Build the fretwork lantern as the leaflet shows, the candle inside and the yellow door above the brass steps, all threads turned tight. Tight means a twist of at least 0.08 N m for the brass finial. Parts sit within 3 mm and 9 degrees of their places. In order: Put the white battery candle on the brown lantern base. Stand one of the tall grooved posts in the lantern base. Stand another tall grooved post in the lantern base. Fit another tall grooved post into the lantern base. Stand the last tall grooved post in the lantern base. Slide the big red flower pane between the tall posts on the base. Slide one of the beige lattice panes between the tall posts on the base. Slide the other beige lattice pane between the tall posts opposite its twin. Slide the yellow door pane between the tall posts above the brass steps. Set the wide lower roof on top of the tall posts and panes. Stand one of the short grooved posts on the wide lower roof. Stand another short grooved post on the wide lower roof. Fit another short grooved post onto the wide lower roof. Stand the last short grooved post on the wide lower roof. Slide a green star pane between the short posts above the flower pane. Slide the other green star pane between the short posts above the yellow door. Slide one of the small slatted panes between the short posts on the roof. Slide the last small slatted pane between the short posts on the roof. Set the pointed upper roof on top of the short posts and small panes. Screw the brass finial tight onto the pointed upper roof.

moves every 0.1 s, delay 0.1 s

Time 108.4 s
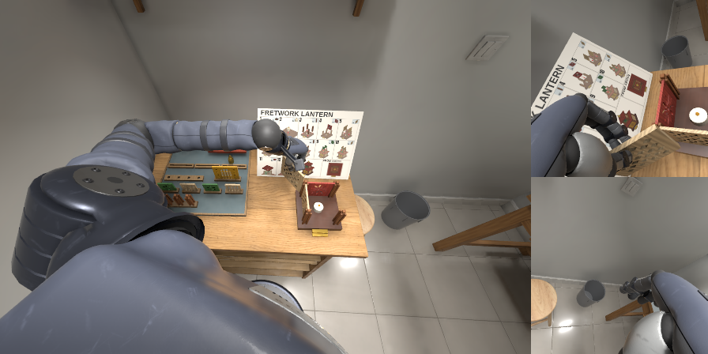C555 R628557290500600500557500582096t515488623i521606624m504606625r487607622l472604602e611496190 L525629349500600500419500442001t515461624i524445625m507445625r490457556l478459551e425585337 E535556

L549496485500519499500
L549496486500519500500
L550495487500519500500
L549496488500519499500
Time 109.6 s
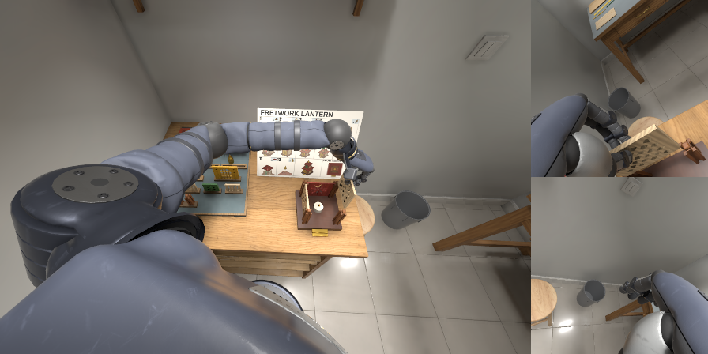C555 R628557290500600500557500582096t515488623i521606624m504606625r487607622l472604602e611496190 L568632337500600500400500496001t515461624i524445625m507445625r490457556l478459551e465590341 E535556

L500503500500501500500i499506498m499508496
L500506500
L500508500500501500500
L500509500
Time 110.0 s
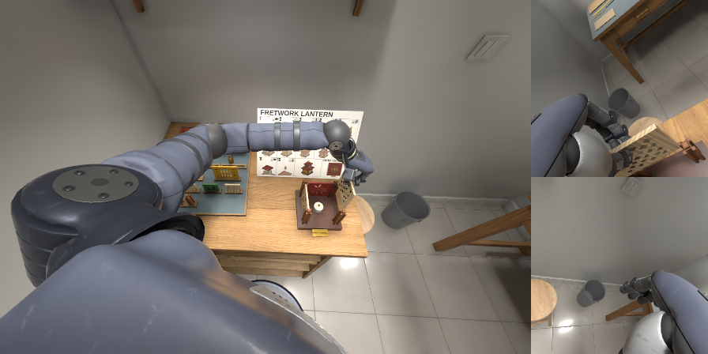C555 R628557290500600500557500582096t515488623i521606624m504606625r487607622l472604602e611496190 L568633337500600500400500497001t515461624i524445625m506445625r490457556l478459551e464590341 E535556

L499509500
L500508500
L500504500
hold
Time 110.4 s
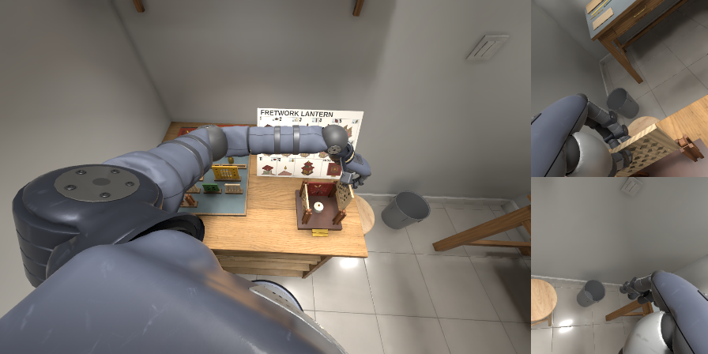C555 R628557290500600500557500582096t515488623i521606624m504606625r487607622l472604602e611496190 L568637338500600500400500497001t515461624i524445625m506445625r490457556l478459551e465592340 E535556

hold
L499511500500501500500
L499523500
L500534499499501500500
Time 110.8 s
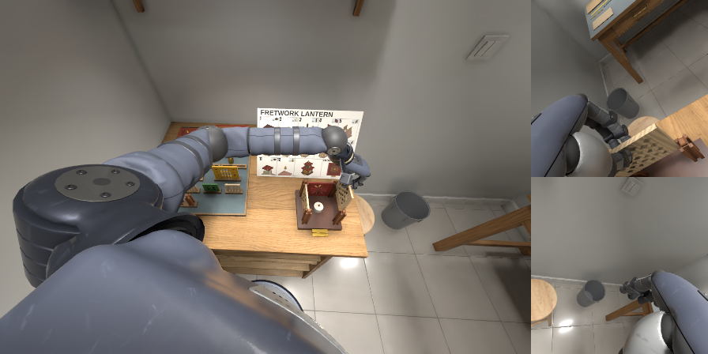C555 R628557290500600500557500582096t515488623i521606624m504606625r487607622l472604602e611496190 L568639338500600500400500498001t515461624i524445625m506445625r490457556l478459551e464592340 E535556

L500539499
L500537500
L500529500e502507494
L500520499
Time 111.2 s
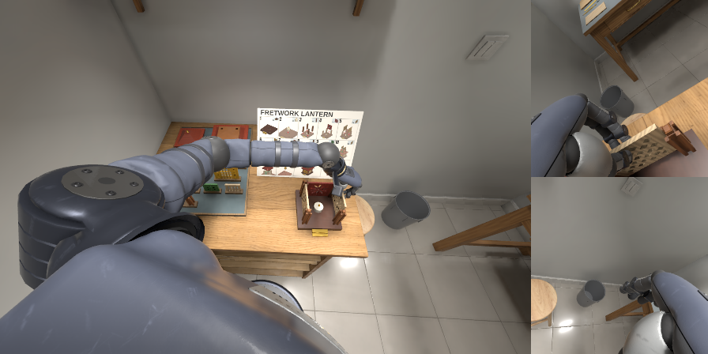C555 R628557290500600500557500582096t515488623i521606624m504606625r487607622l472604602e611496190 L568654337500600499400500499001t515461624i524445625m506445625r490457556l478459551e465598336 E535556

L499513500
L499507500
hold
hold
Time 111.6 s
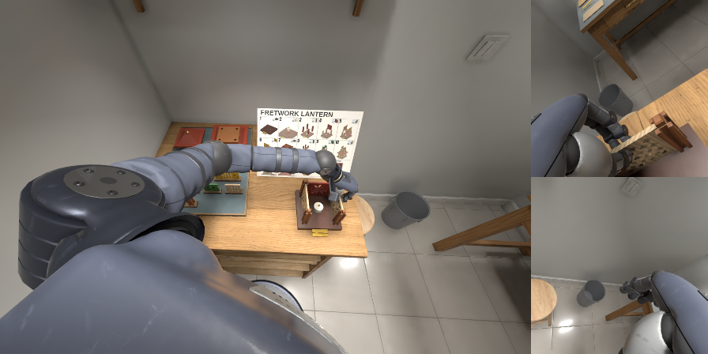C555 R628557290500600500557500582096t515488623i521606624m504606625r487607622l472604602e611496190 L568661337500600499400500499001t515461624i524445625m506445625r490457556l478459551e466599334 E535556

Lt501490496i499505498m500506497
Lt500497499i500502499m500502499
Lt500501500i500499500m500499500
Lt500502500i500497500m500498500
Lt500503500i500496500m500496500
Lt500504500i500496500m500496500
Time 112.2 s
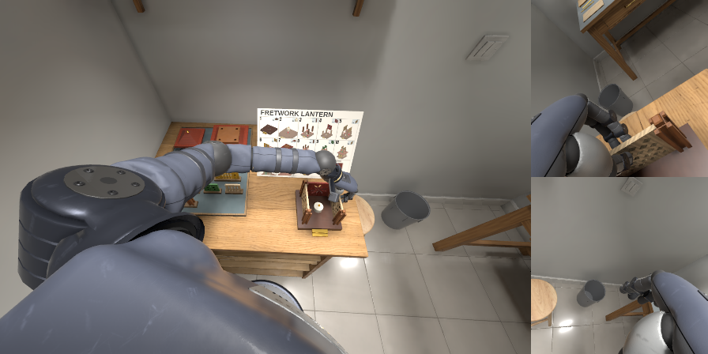C555 R628557290500600500557500582096t515488623i521606624m504606625r487607622l472604602e611496190 L568661337500600499400500498005t514464624i524443625m506443625r490457556l478459551e466599334 E535556

Lt500505500i500495500m500495500r500500503l500500503
Lm500497500r500501504l500501503
Lr500502507l501502506
Lr500501504l500501504
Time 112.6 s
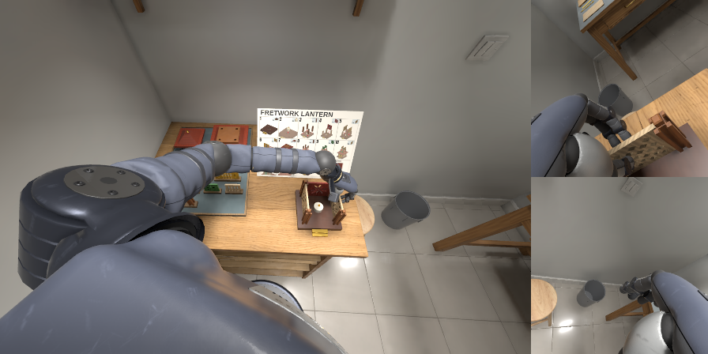C555 R628557290500600500557500582096t515488623i521606624m504606625r487607622l472604602e611496190 L568661337500600499400500498015t514468624i524438625m506438625r490458559l478459554e466600334 E535556

L500498500t501500500r500499503l500500503
L500488500r500500502l500500502
L500478501t500503500i500497500m500497500r500500502
L497473502500499500500t500503500
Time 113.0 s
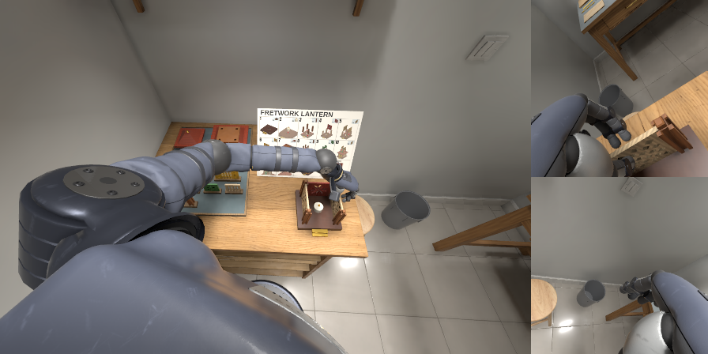C555 R628557290500600500557500582096t515488623i521606624m504606625r487607622l472604602e611496190 L568658337500600499400500498016t515469624i524437625m506438625r490459564l478460558e465599335 E535556

L493474502499498500500r500501501l501500501
L483480506498494500500r500501501
L473488510497489500500l500501501
L463496513496485500500
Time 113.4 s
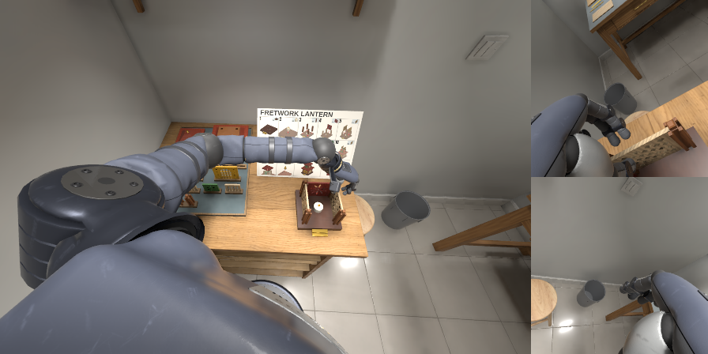C555 R628557290500600500557500582096t515488623i521606624m504606625r487607622l472604602e611496190 L563648339500600497400500492022t515471624i524435625m506435625r490460566l479460559e460596338 E535556

L457499514496482499500
L455501515496482499500
L456501515496482499500
L456502516495482498500
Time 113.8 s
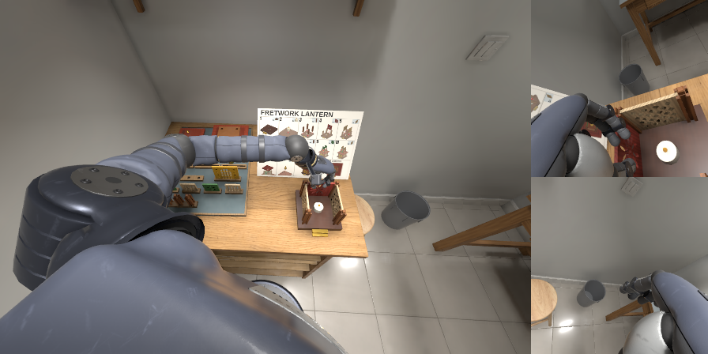C555 R628557290500600500557500582096t515488623i521606624m504606625r487607622l472604602e612496190 L545648345503600492406500467022t515471624i524435625m506435625r490460566l478461560e443596336 E535556

L456502516496482498500e457489492
L455502515496482498500
L455501515496482498500
L455501515496481498500
